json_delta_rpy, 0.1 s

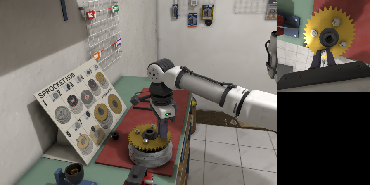R 527 360 106, -1 0 -100, 78 -63 -1, 18. Base. Camera 193 902 558, 56 -71 -42, -80 -60 -5

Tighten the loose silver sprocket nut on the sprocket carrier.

{"arm": {"grip": 0.30}}
